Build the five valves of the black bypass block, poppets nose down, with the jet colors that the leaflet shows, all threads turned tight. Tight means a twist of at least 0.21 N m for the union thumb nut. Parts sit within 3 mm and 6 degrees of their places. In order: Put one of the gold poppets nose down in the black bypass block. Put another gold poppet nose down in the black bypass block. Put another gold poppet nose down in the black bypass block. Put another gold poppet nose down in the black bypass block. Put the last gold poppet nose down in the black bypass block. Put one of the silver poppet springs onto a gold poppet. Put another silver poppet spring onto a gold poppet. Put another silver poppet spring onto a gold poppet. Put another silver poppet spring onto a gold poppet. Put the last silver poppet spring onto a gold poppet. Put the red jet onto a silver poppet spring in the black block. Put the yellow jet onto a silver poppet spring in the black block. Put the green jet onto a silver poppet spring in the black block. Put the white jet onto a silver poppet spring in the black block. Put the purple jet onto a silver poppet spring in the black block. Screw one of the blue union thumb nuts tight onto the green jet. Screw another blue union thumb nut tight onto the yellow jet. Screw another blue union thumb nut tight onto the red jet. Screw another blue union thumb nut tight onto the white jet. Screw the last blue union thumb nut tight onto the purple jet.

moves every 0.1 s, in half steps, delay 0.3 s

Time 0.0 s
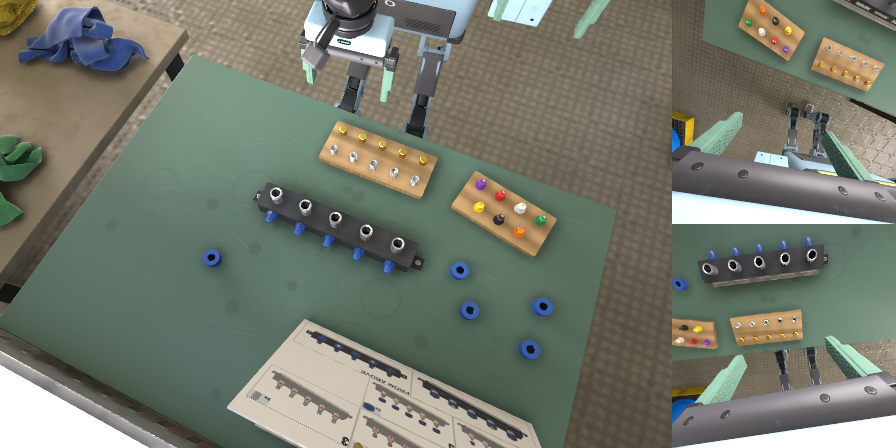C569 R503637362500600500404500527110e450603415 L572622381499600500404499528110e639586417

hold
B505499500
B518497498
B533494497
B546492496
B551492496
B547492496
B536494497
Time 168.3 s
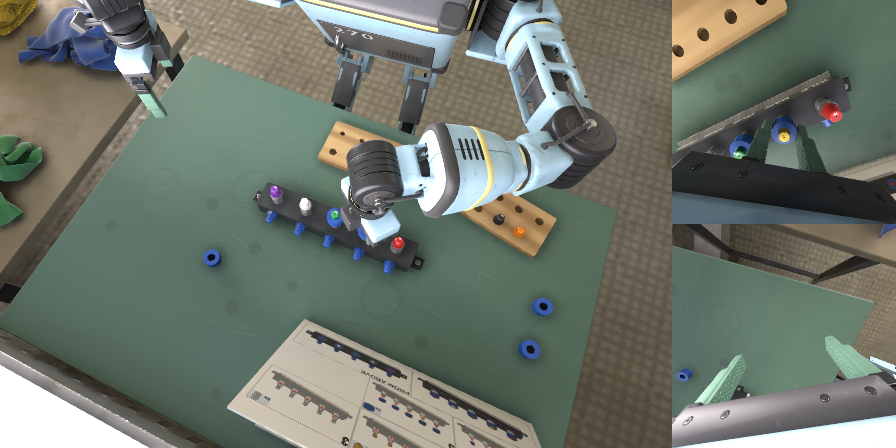C569 R414663381500600500492500600110e378628447 L511680317499600501547501412032e585638337

hold
hold
hold
L500496500
L500472500
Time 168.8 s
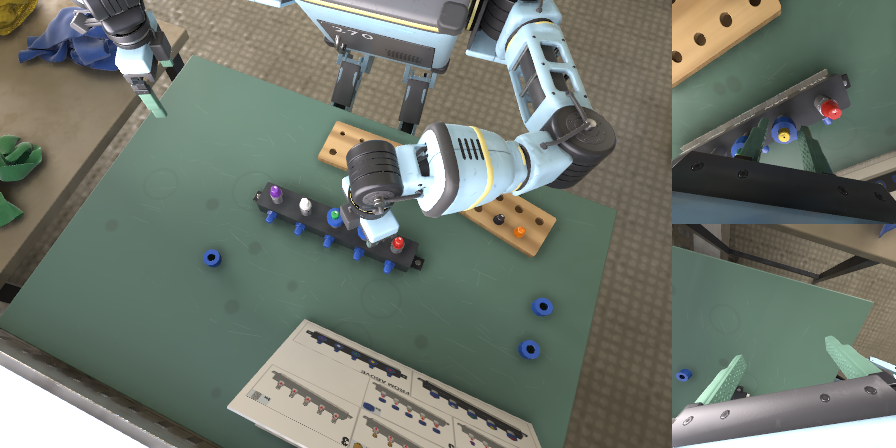C569 R414663381500600500492500600110e378628447 L511680317499600501545501410041e585638337

L504448498500498500505
L521446492500484500500
L545458484500470500500
L568472474500464500500
L580484469500462500500
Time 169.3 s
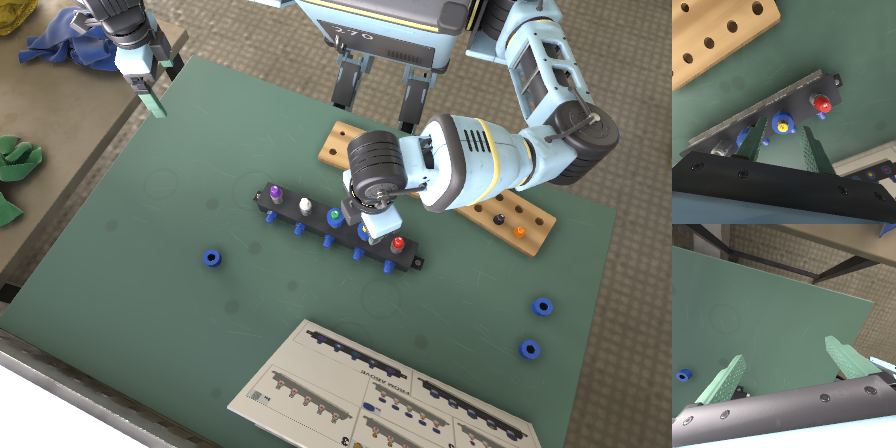C569 R414663381500600500492500600110e378628447 L512673316499600501546501411046e584636337

L583492467500462500500e563498513
L584498469500464500500e561496515
L584500469500464498500
L586502469500462498500
L586506469500462500500
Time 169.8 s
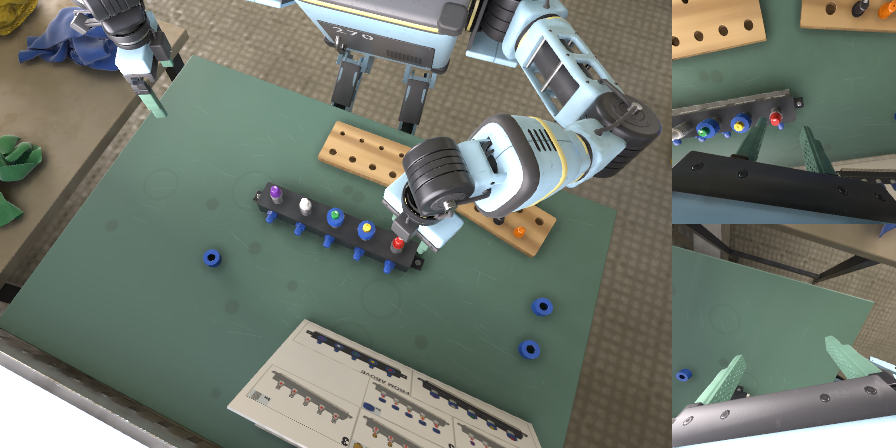C569 R414663381500600500492500600110e378628447 L529668310499600500571501429046e598634339

L585508467500462500500
L585508467500462500500e546502520
L584510469500464500500
L584512469500464500500
L582516469500462498500
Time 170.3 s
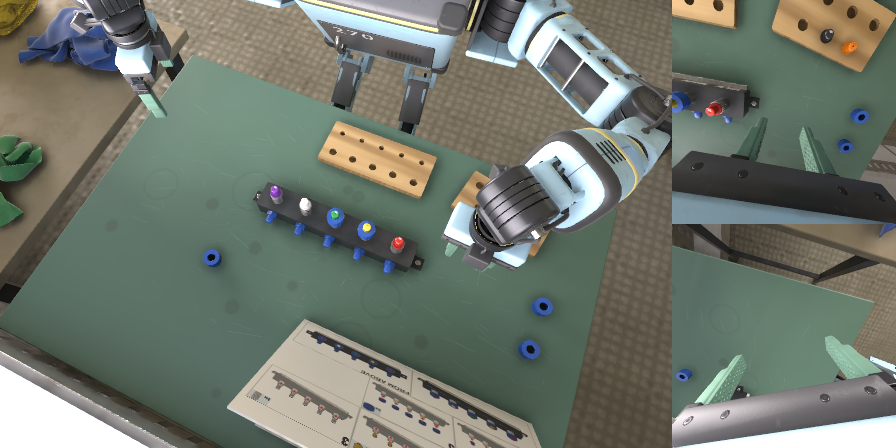C569 R414663381500600500492500600110e378628447 L552669301499600500591501458046e613636344

L582520469500462498500
L582524469500464500500
L580528469498464500500e527508516
L574532472498462500500e523506514
L556540479500462500500
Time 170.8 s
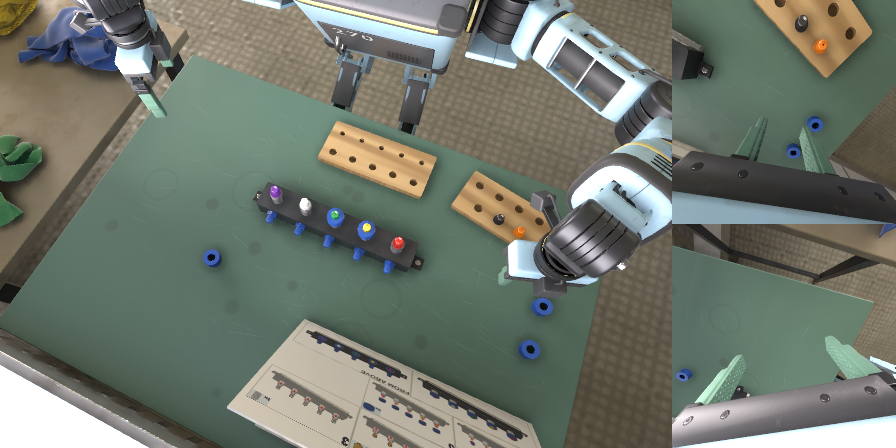C569 R414663381500600500492500600110e378629447 L577673292499600501600501495046e623638349

L537544487500464498500
L517536493500464498500
L506526498500464500500
L500512500498478500500
hold
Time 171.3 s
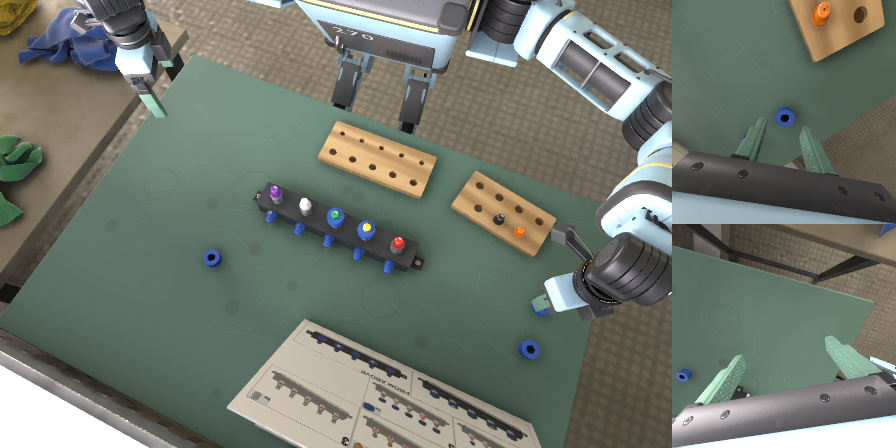C569 R414663381500600500492500600110e378628447 L592682287499600500597501526046e629642353

L498500500500500500500
hold
L500502500
L500514500
L498528500500498500500
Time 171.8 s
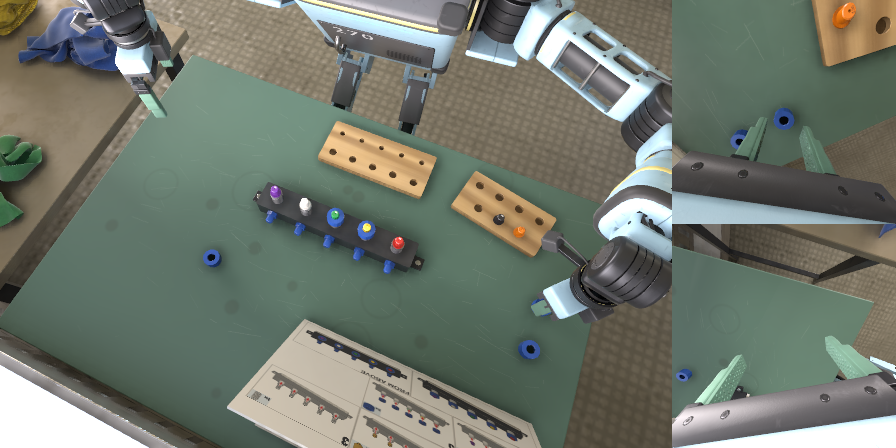C569 R414663381500600500492500600110e378628447 L593686286499600500591501542046e630643353

L498534500
L500532502
L500524502
L500516500
L500508500
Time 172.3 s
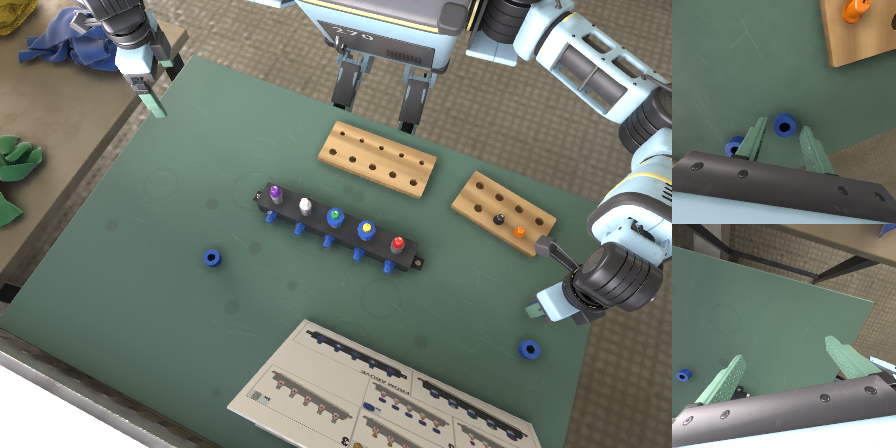C569 R414663381500600500492500600110e378628447 L593692286499600500590501543046e630645353

hold
L500500500
L500500500500498500475
hold
L500500500500500500500
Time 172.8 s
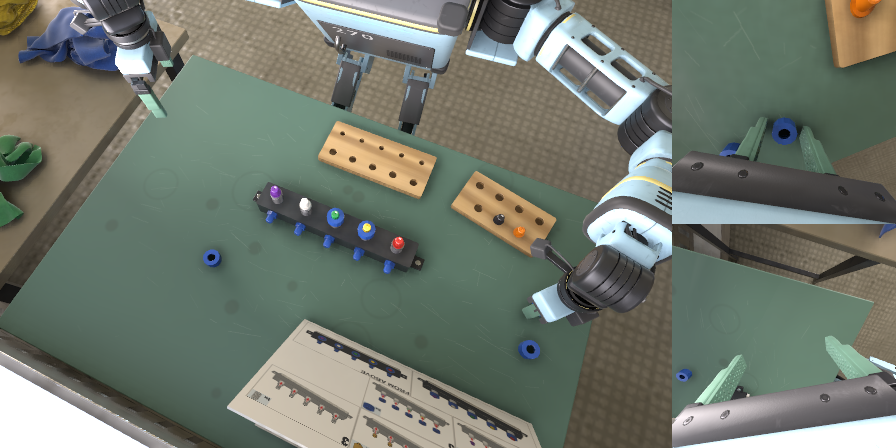C569 R414663381500600500492500600110e378628447 L593694287499600500590501543046e630647353

hold
L500496500
L500482500
L498462500500498500500
L484446505500484500500e494474497
L465436511500470500500
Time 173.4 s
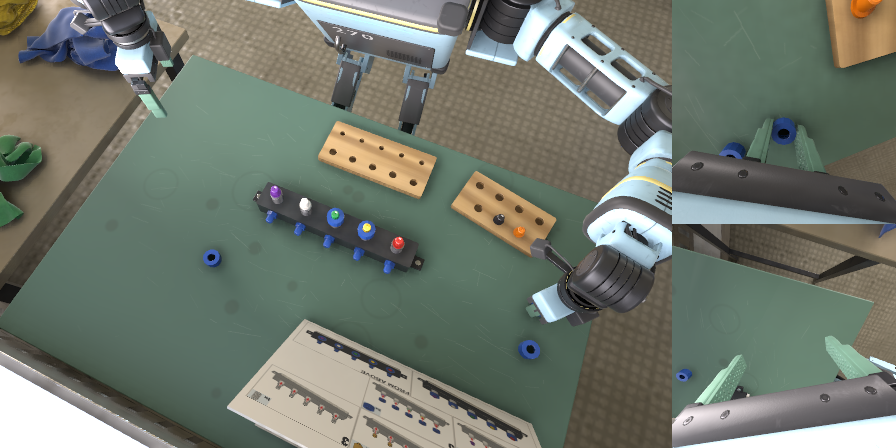C569 R414663381500600500492500600110e378628447 L593694287499600500590501543030e630647353

L446438521500462498500
L428446526500460500500
L418454531500462500500
L416460531500462500500
L414466531502462500500e460478479
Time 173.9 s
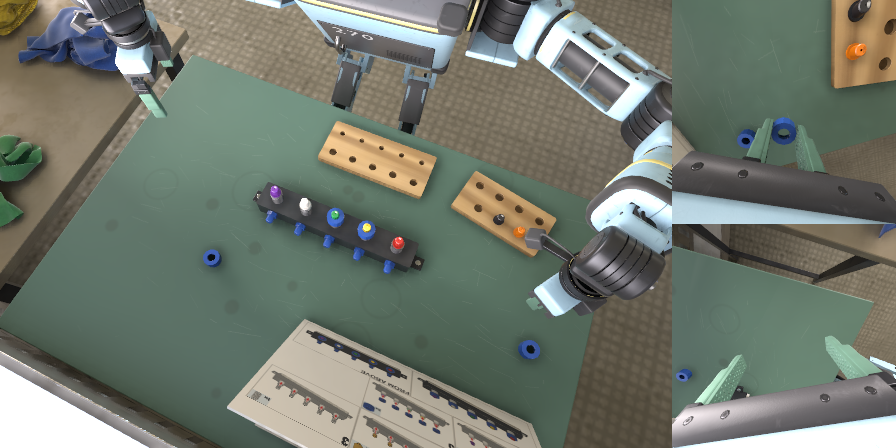C569 R414663381500600500492500600110e378628447 L586680289499600500580501560030e628641352

L413470534502462500500e456472480
L411474534500462500500
L411478534500460500500
L411480534500460500500
L411486534500462500500
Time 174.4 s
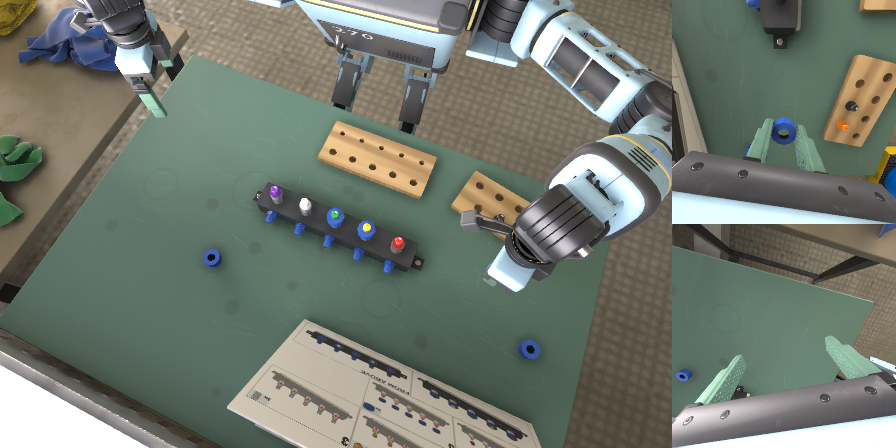C569 R414663381500600500492500600110e378628447 L565671297499600500557500582030e618635347

L411492534500462502500e442484483
L412498532500462502500e441484485
L426514526500462500500e451496488
L446528521500462500500e465504491
L471530511498460502500
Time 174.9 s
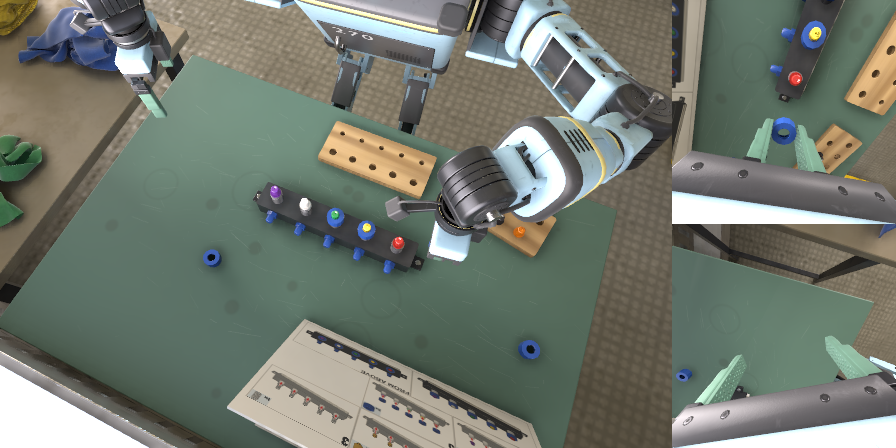C569 R414663381500600500492500600110e378628447 L538665307500600501521499598030e603631341

L492526503498464502500
L502516500500478500500
L500506500
hold
hold
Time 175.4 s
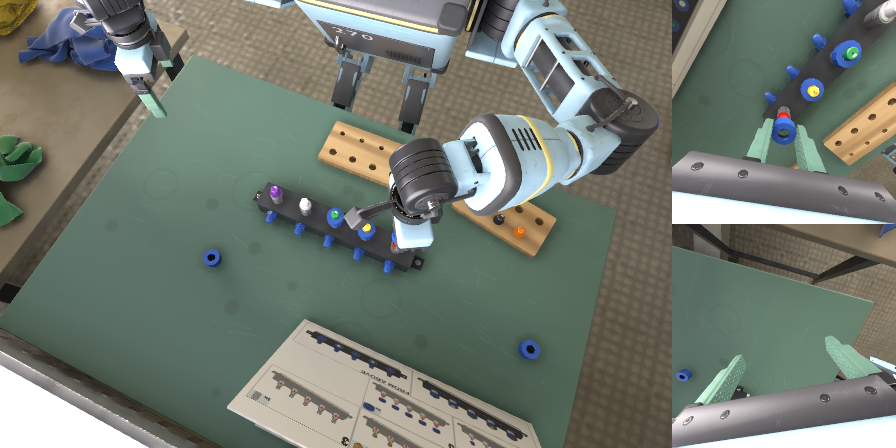C569 R414663381500600500492500600110e378628447 L526671311499600500485500599030e596632339

L500510500
L500522498
L500528498
L500526500500500502500
L500522500
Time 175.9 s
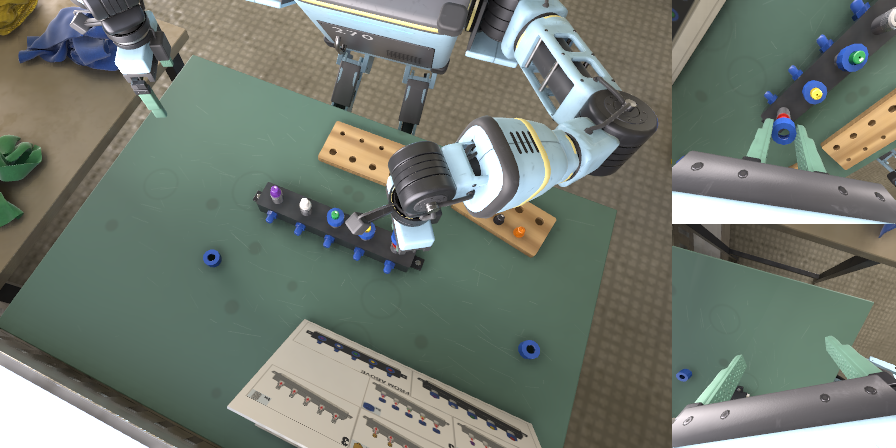C569 R414663381500600500492500600110e378628447 L526673311499600500482499598030e596632339

L500516500
hold
hold
L500500500
hold
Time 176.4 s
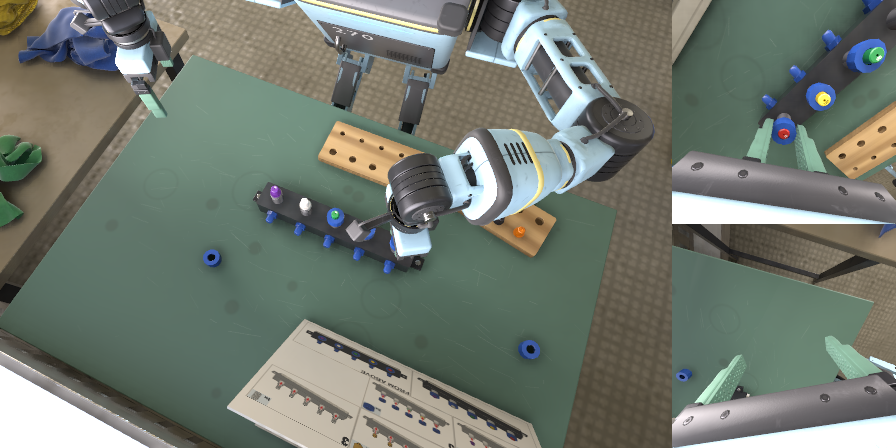C569 R414663381500600500492500600110e378628447 L526679311499600500482499598030e597636339

L500500500500506498500
L500500500500542498500e498498500
L502500500500582500500
L502500500500600500500
L502500500500604500500e500502498
L500500498500604500500
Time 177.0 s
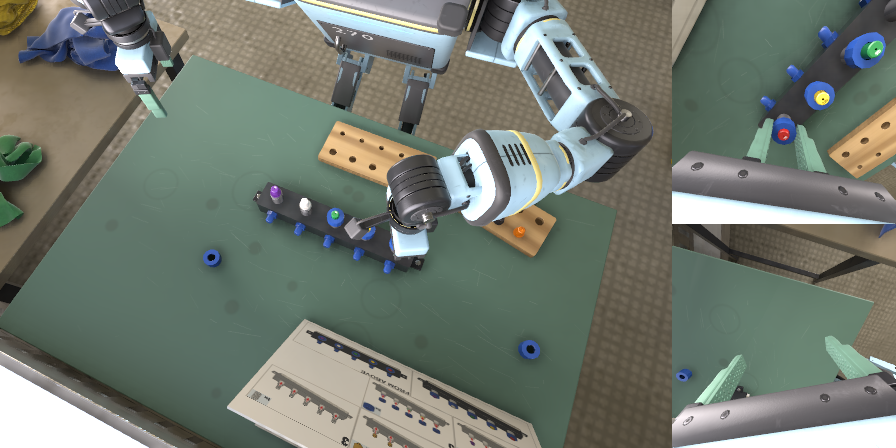C569 R414663381500600500492500600110e378628447 L526679311499600501495499600031e597636339

L500500498500602500500
L500500498500602500500e502506500
L500500498500604500500
L500500498500604500500
L500500498500604500500e500502500
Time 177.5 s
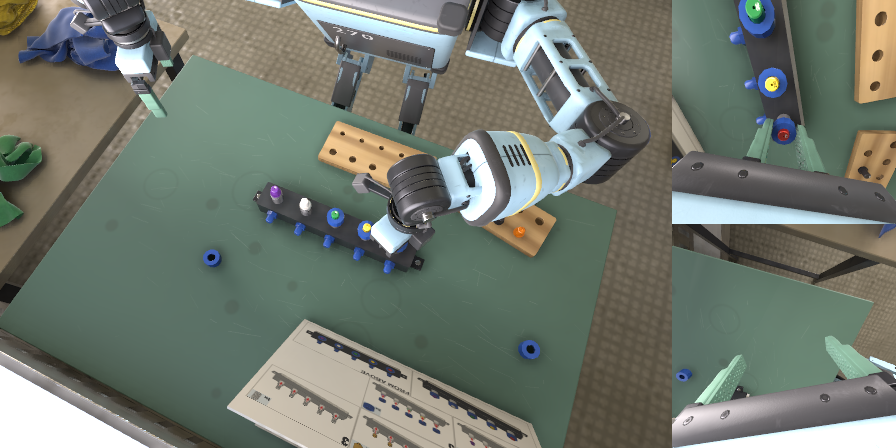C569 R414663382500600500492500600110e378628447 L526679311499600501578501562030e597638338

L500500498500604500500
L500500498500604500500
L498500498500604500500e496504498
L498500498500598500500
L498500498500572500500
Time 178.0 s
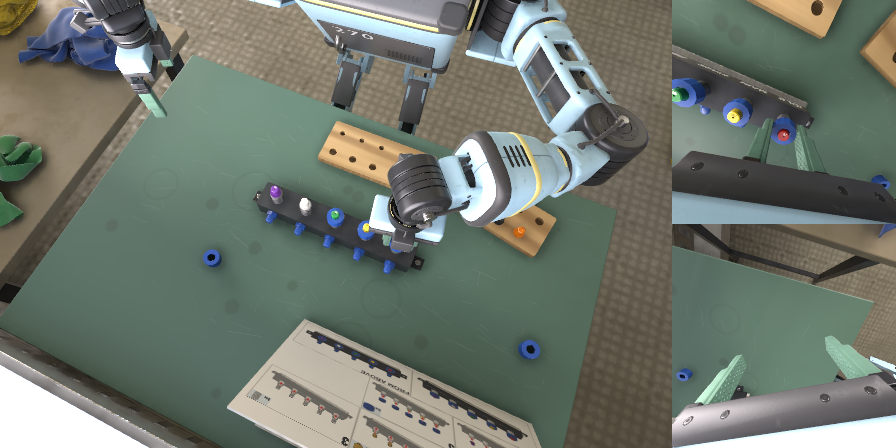C569 R415663381500600499492501600110e378628447 L526679311499600500596501471030e597639338

L498500498500542500511
L498500498500518500500
hold
hold
L500500500500492500500
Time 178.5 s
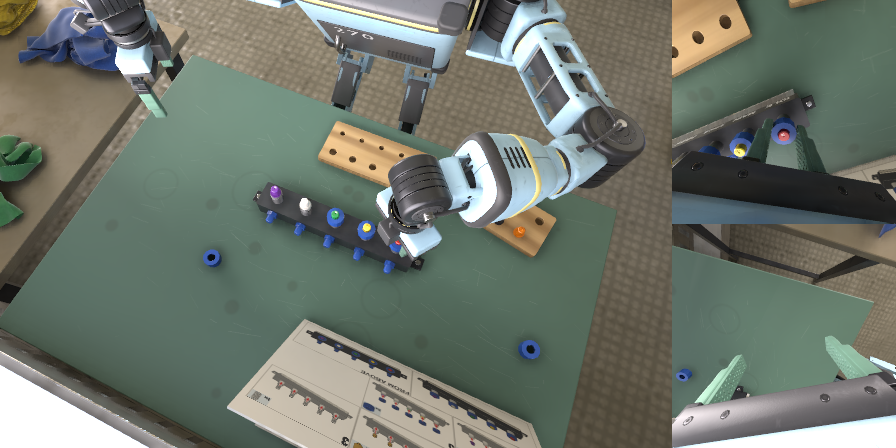C569 R414663381500600500492500600110e378628447 L526679311499600500551501414037e596641338

L500500500500454500500e498490500
L500500500500414500500
L500498500500394500500
L500502500500390500500e500496500
L500500500500388500500
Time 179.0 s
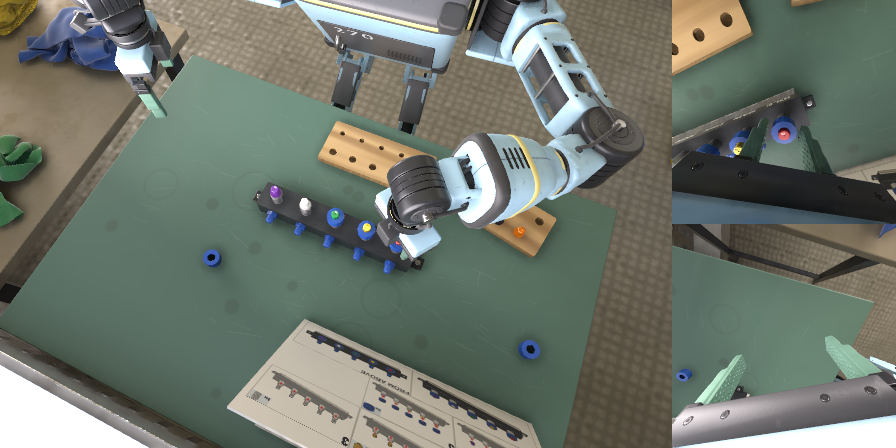C569 R414663381500600500492500600110e378628447 L526680311499600500554501416041e596640338

L500500502500390500500
L500498500500390500500e502488502
L500500500500390500500
L500500500500388500500
L500502500500390500500
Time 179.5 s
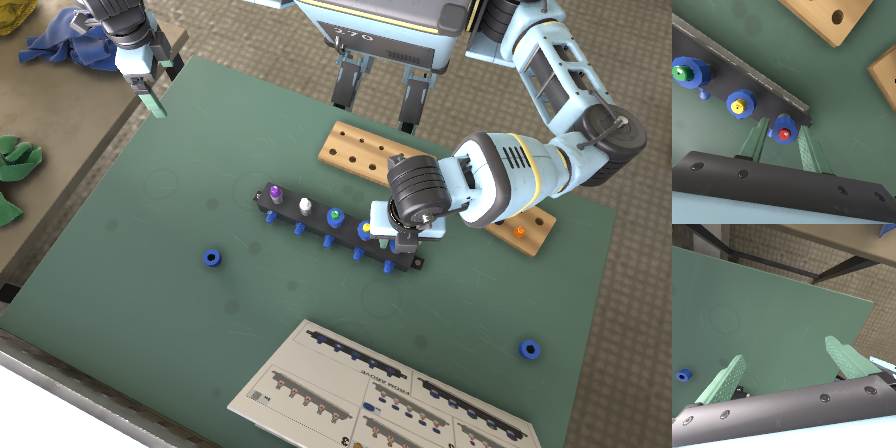C569 R414663381500600500492500600110e378629447 L526679311499600501600501509041e596639338

L500500500500390500500e500492500
L500500500500390500500
L500500500500390500500
L502500500500390498500e498490502
L500500500500390500500
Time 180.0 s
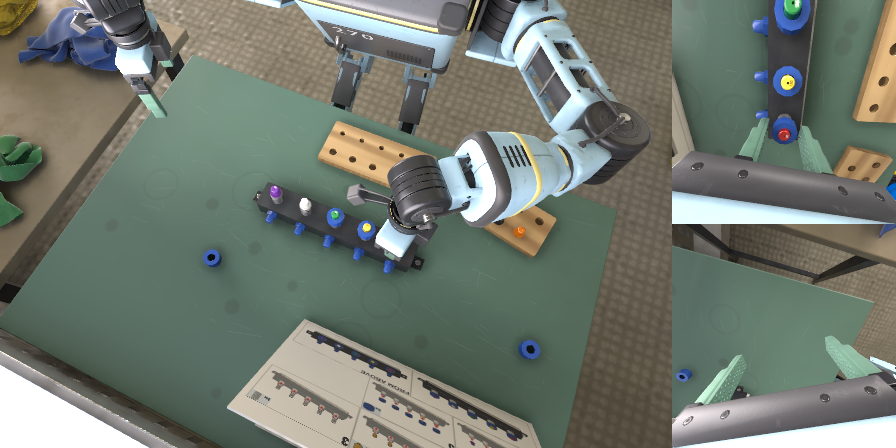C569 R414663381500600500492500600110e378628447 L526679311499600500544500590042e597637339

L500498500500390500500
L500502500500390500500e500492502
L500500500500390500500
L500500500500388500500
L500498500500388500500e500490502
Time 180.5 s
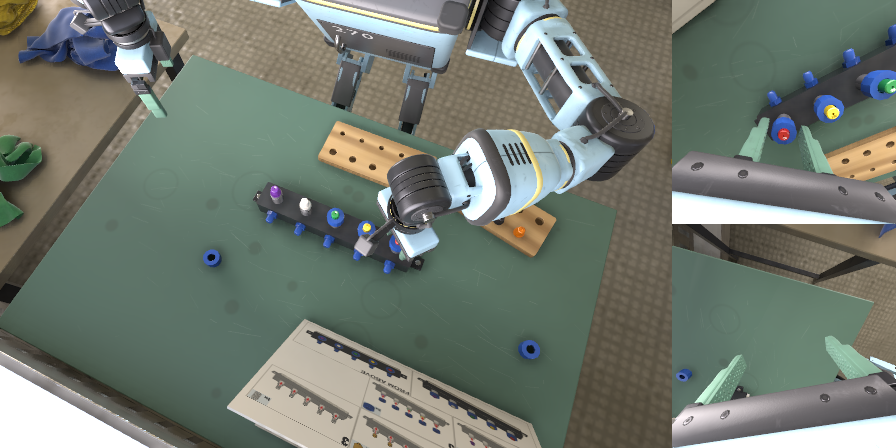C569 R414663381500600500492500600110e378628447 L526679311499600500445499584042e597636339

L500500500500392500500
L500500500500392500500e504488504
L500502500500390500500
L500500500500390500500
L500500500500390500500e498488502
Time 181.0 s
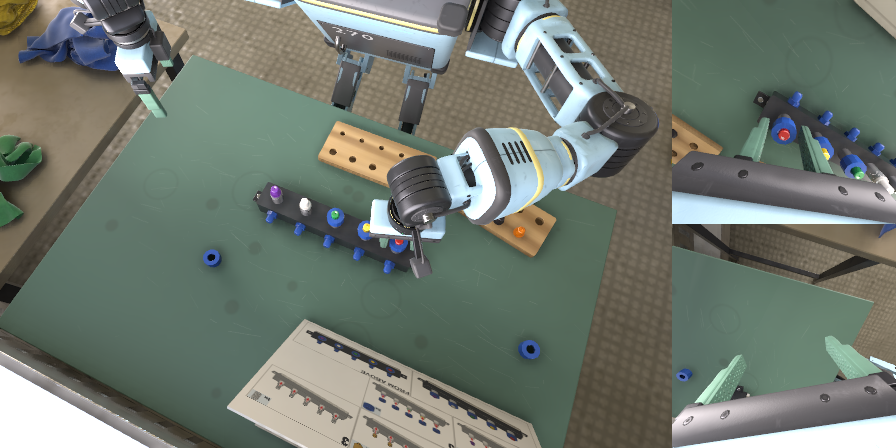C569 R414663381500600500492500600110e378628447 L526679311499600501400499506041e597633339

L500500500500390500500
L500500500498390500500
L502500500500398498500e502488504
L502500500500434500500
hold
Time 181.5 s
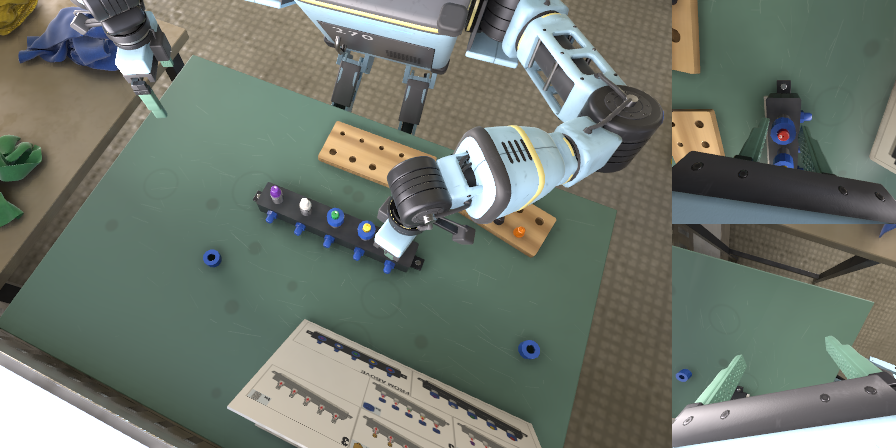C569 R414663381500600500492500600110e378629447 L526680311499600501443500418042e597630340

hold
L500500500500500500480
hold
hold
hold
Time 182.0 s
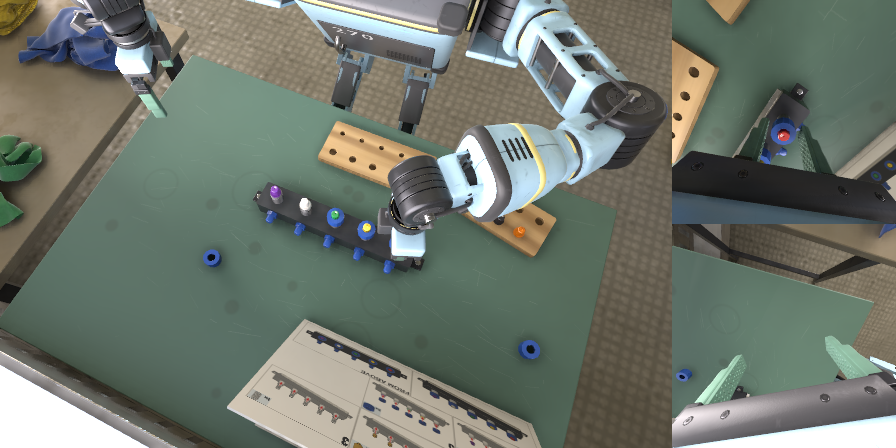C569 R414663381500600500492500600110e378628447 L526679311499600501499501400041e597629340

L500500500500508500500
L500500500500546500500
L500500500500588500500
L498500500500606500500e498506498
L498500500500608500500
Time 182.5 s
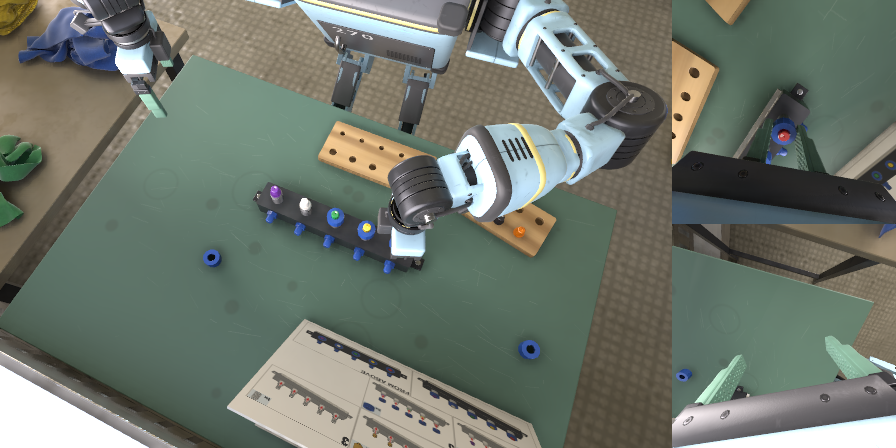C569 R414663381500600500492500600110e378628447 L526679311499600501497501400031e597629340

L498500500500610500500
L500500500500612500500
L500500500500612500500e498504498
L500500500502610500500
L500500500502610500500
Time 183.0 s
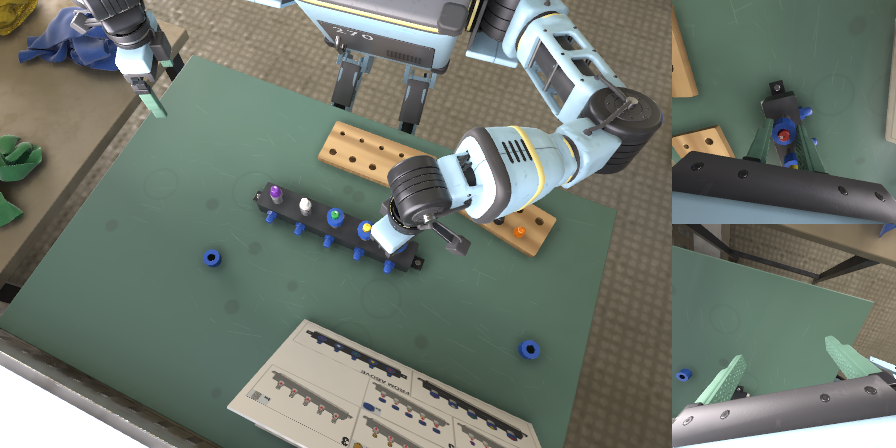C569 R414663381500600500492500600110e378628447 L526680311499600500418499442031e597632340

L500500500500612500500
L500500500500610500500e500502500
L500500500500610500500
L500500500500610500500
L500500500502610500500
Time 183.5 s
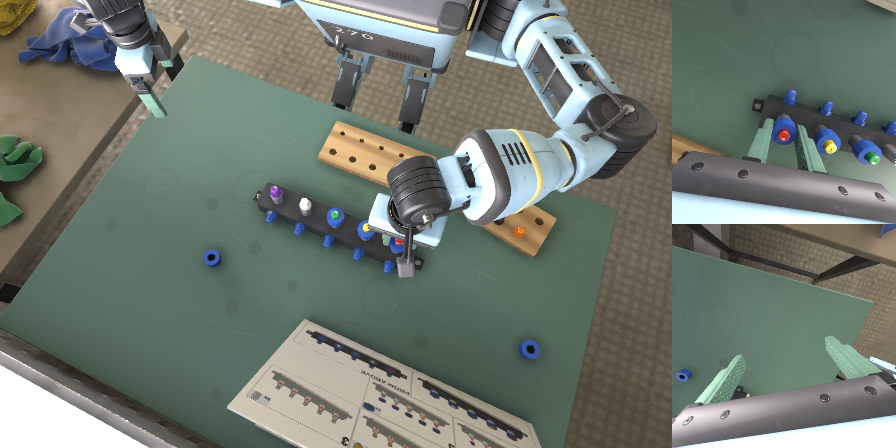C569 R414663381500600500492500600110e378628447 L526680311499600500409499541031e597635339

L500500500500610500500e502506500
L500500500500610500500
L500498500502610500500
L500498500500610500500e502502500
L500498500500608500500
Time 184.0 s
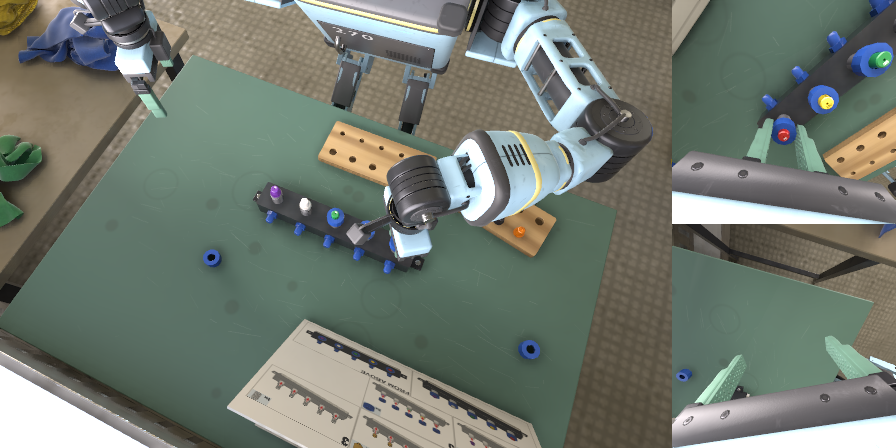C569 R414663381500600500492500600110e378628447 L526680311499600500488500599031e597636339

L500498498500608500500
L500498498500612500500e496502498
L500498498500610500500
L500498498500610500500
L500498498500612500500e496502498
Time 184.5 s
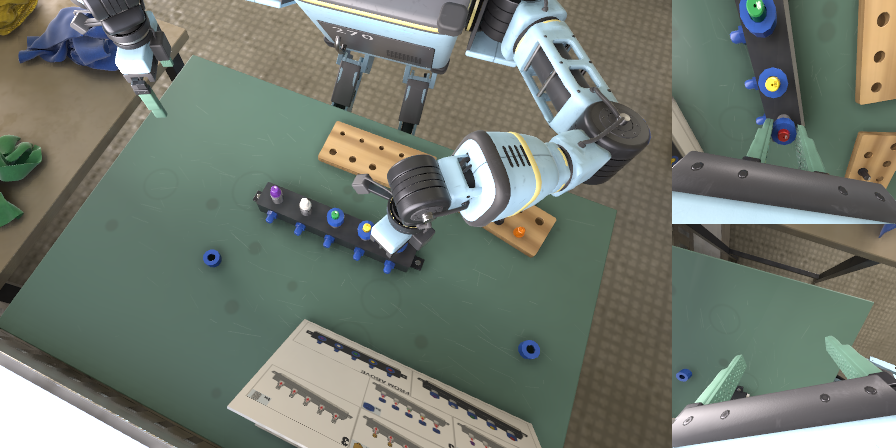C569 R414663381500600500492500600110e378628447 L526680311499600500578501562031e597638338

L500498498500610500500
L498498498500610500500
L498498498500610500500e500502500
L498498498500602500500
L498498498500564500500
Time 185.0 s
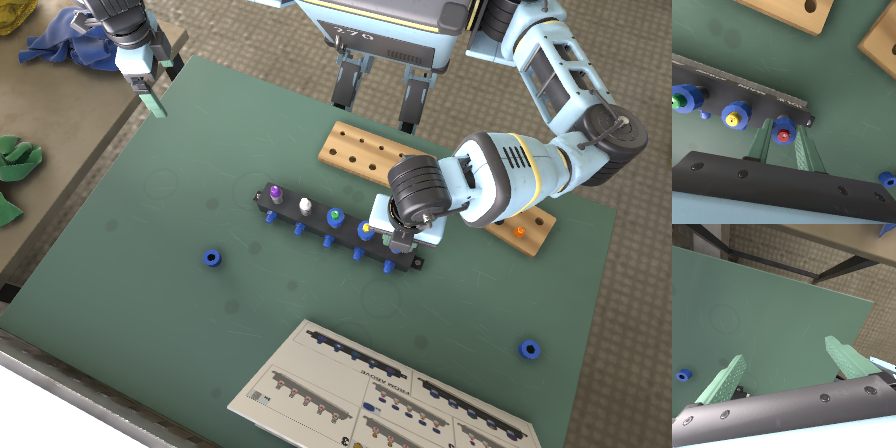C569 R414663381500600500492500600110e378628447 L526680311499600501597501474031e597639338

hold
hold
hold
L498498498500500500511
hold
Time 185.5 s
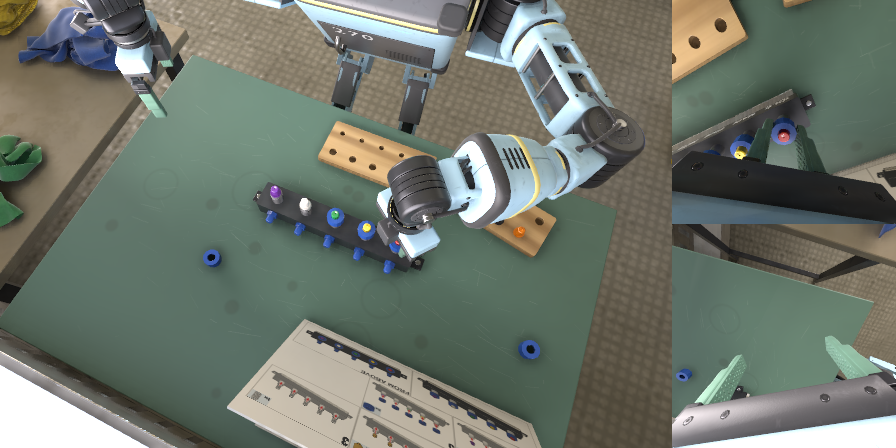C569 R414663381500600500492500600110e378629447 L526680311499600501549501413031e596640338

hold
hold
L500500502500476500500
L500500500500432500500
L500502500500400500500e504496502
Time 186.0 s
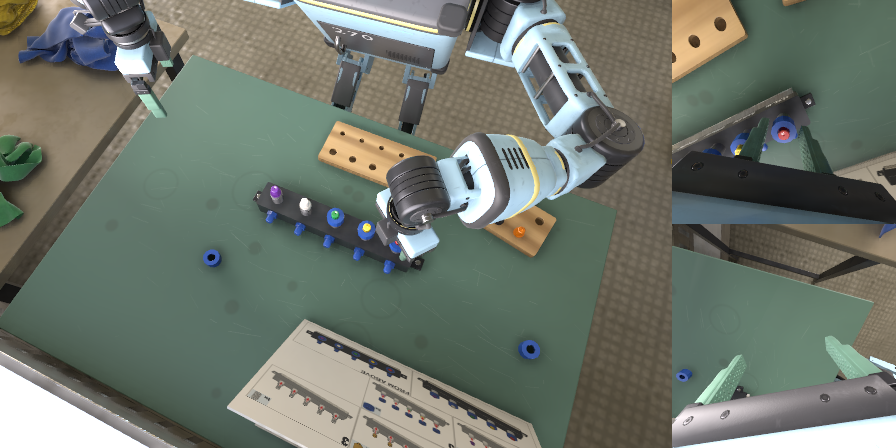C569 R414663381500600500492500600110e378629447 L526680311499600501549501413042e596640338

L500502500500390500500
L500500500500390500500e502490502
L500500500500390500500
L500500500498390500500
L500502500500390500500e500494500
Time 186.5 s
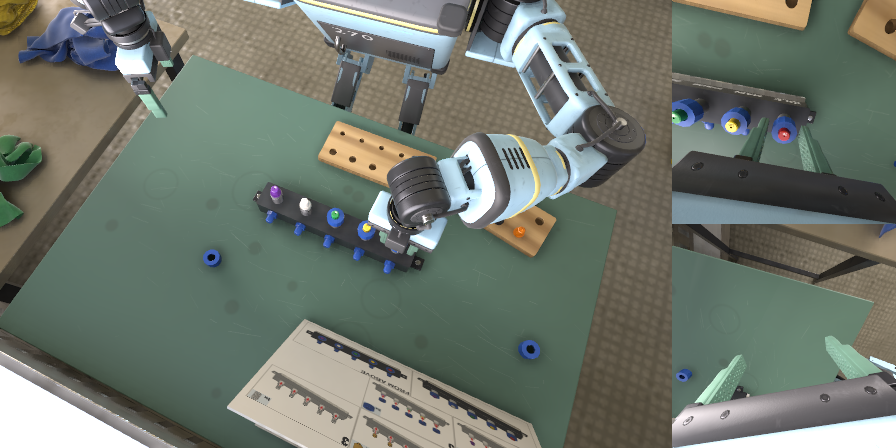C569 R414663381500600500492500600110e378629447 L526680311499600501595501468042e596640338

L500498500500390500500
L500498500500390500500
L500500500500390500500e500492500
L500502500500388500500
L500500500500390498500
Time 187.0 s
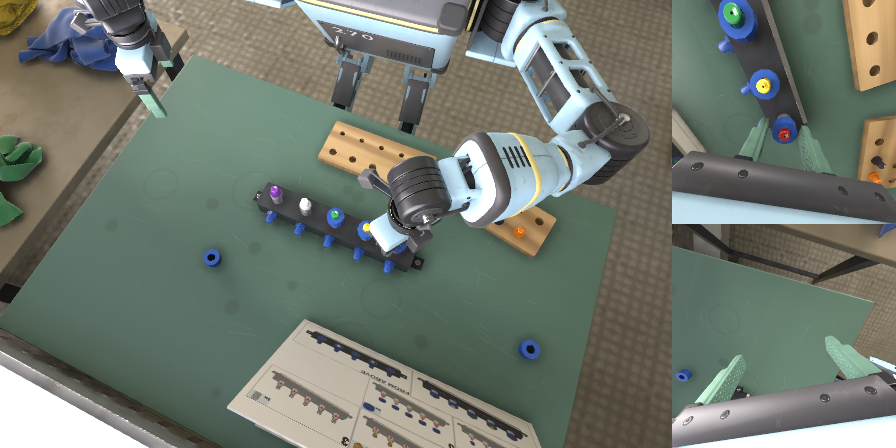C569 R414663381500600500492500600110e378628447 L526680311499600500576501565042e597638338

L500500500500390500500e498490502
L500500500500390500500
L502498500500390500500
L500500500500390500500
L500500500500390500500e500490502
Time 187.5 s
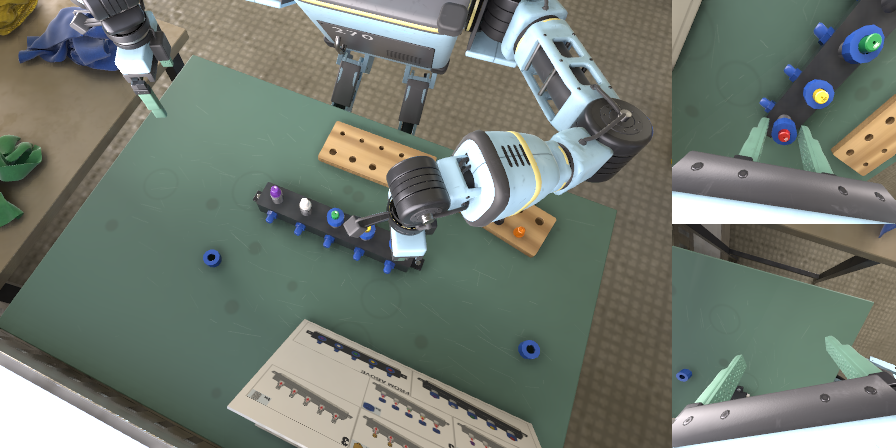C569 R414663381500600500492500600110e378628447 L526680311499600500484500599042e597636339

L500500500500390500500
L500500500500390500500
L500500500500392500500e500490502
L500500500500392500500
L500500500500390500500
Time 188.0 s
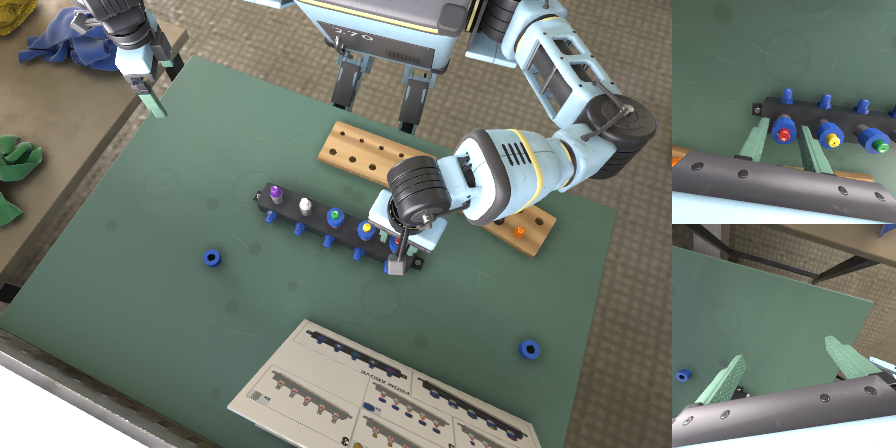C569 R414663381500600500492500600110e378629447 L526680311499600500407499536042e597634339

L500502502500390500500e500490502
L500500500500390500500
L500498500500390500500
L500500500500390500500e500490502
L500500500498390498500
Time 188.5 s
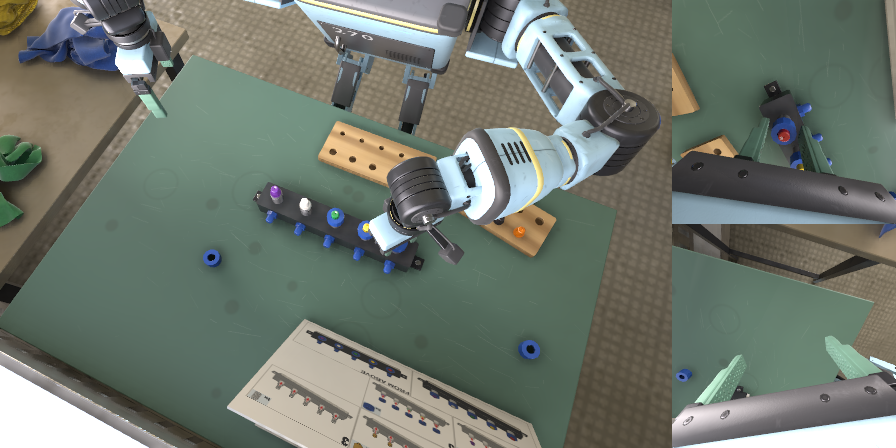C569 R414663381500600500492500600110e378629447 L526680311499600501420500439042e597632339

L500500500498414498500
L500500500500458500500
hold
hold
L500500500500502500480
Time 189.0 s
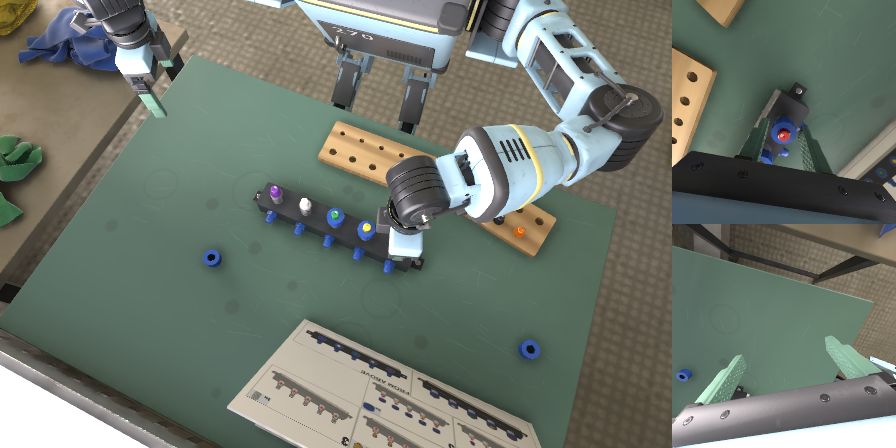C569 R414663381500600500492500600110e378628447 L526680311499600500497500400042e597630340

hold
hold
hold
hold
hold
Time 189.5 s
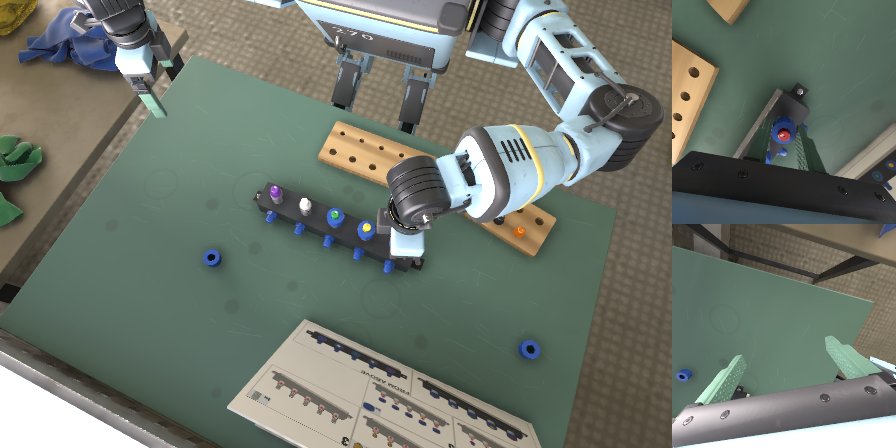C569 R414663381500600500492500600110e378628447 L526680311499600501498501400031e597630340

L500502500500524500500e502496502
L500502500500568500500
L500502500500600500500
L500502500500610502500e502510498
L500502500500610500500
L500500500500610500500
L500500500502610500500e500510498
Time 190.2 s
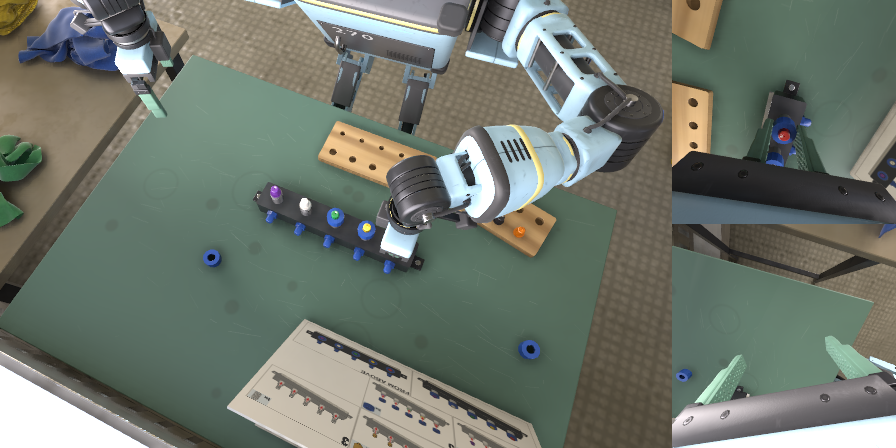C569 R414663381500600500492500600110e378629447 L526680311499600500457500410031e597631340

L500500500502610500500
L500500500502612500500e502506500
L500500500500610500500
L500500500500610500500
L500500500502610500500e498508498
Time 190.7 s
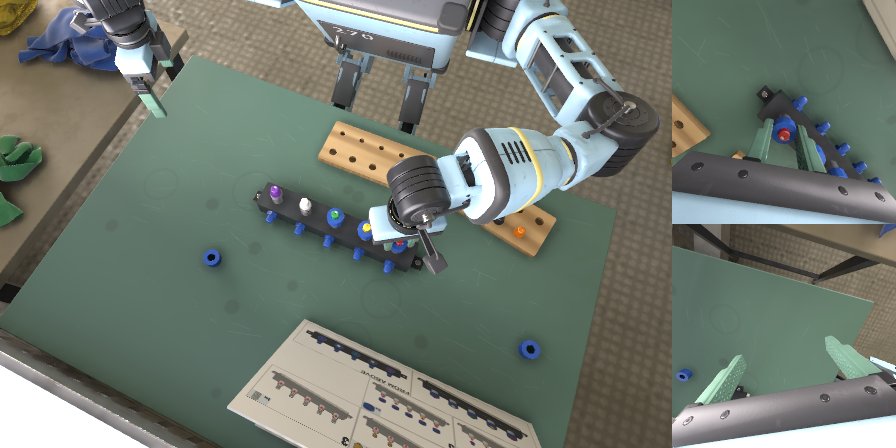C569 R414663381500600500492500600110e378628447 L526680311499600500400499491031e597633339

L500500500502610500500
L500500500502610500500e500504500
L500500500502612500500
L500500500502612500500
L500500500502610500500e500506498
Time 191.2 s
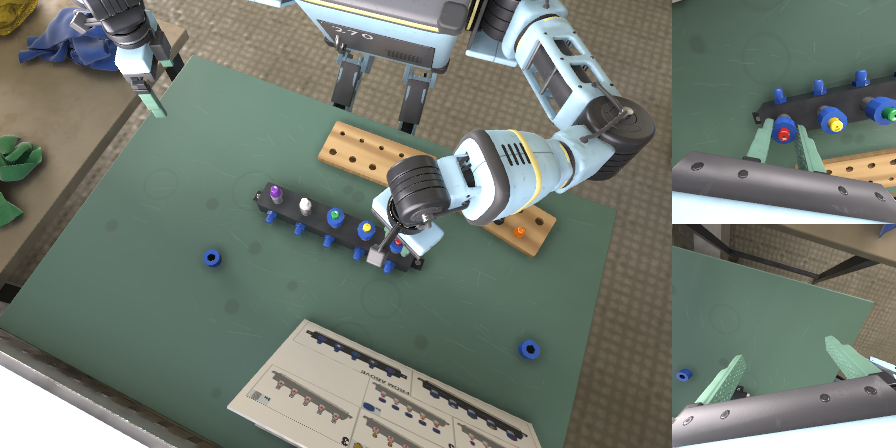C569 R414663381500600500492500600110e378628447 L526680311499600500432499574031e597636339

L500500500502608500500
L500500500502612500500
L500500500502612500500e496504498
L500500500502610500500
L500500500502610500500
